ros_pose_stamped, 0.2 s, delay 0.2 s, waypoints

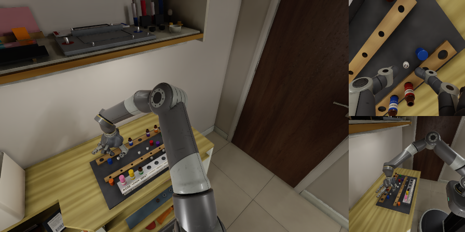R 677 74 64, 4 4 -100, 71 70 6, 32, tips 0 -29 176, 30 124 157, 0 27 178, -30 124 157. Base. Camera 11 110 841, 64 -42 -64, -56 -83 0
pose: {position: {x: 0.6774, y: 0.0737, z: 0.0639}, orientation: {x: 0.388, y: 0.921, z: 0.027, w: 0.009}}
gripper: {position: 0.0322}
thumb: {thumb_x: 0.0000, thumb_y: -0.0287, thumb_z: 0.1757}
index: {index_x: 0.0303, index_y: 0.1242, index_z: 0.1573}
middle: {middle_x: 0.0000, middle_y: 0.0268, middle_z: 0.1780}
ring: {ring_x: -0.0303, ring_y: 0.1245, ring_z: 0.1568}
base: {forward: 0.0000, left: 0.0000, turn_left: 0.000}

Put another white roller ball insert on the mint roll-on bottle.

pose: {position: {x: 0.6777, y: 0.0736, z: 0.0538}, orientation: {x: 0.389, y: 0.921, z: 0.028, w: 0.010}}
gripper: {position: 0.0243}
thumb: {thumb_x: 0.0000, thumb_y: -0.0247, thumb_z: 0.1747}
index: {index_x: 0.0303, index_y: 0.1221, index_z: 0.1593}
middle: {middle_x: 0.0000, middle_y: 0.0208, middle_z: 0.1760}
ring: {ring_x: -0.0303, ring_y: 0.1215, ring_z: 0.1588}
base: {forward: 0.0011, left: 0.0000, turn_left: -0.001}
